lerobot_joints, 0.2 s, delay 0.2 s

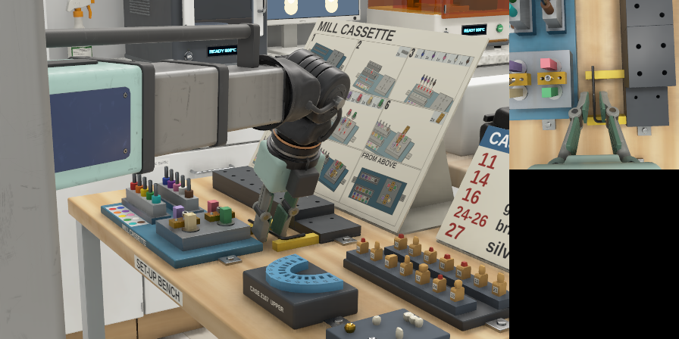R joints 66 87 93 93 23 -77 -69, 406 -591 22, 43 0 -90, -1 -100 0, 18. Torso joints 626. Camera -529 -24 390, 84 -49 -25, -50 -86 -1
{"j1.pos": 66.3, "j2.pos": 86.6, "j3.pos": 93.2, "j4.pos": 92.8, "j5.pos": 23.5, "j6.pos": -76.8, "j7.pos": -69.2, "grip.pos": 18, "t1.pos": 625.5}

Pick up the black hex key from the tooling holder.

{"j1.pos": 66.3, "j2.pos": 86.6, "j3.pos": 92.7, "j4.pos": 92.3, "j5.pos": 23.5, "j6.pos": -76.8, "j7.pos": -69.3, "grip.pos": 0, "t1.pos": 625.5}
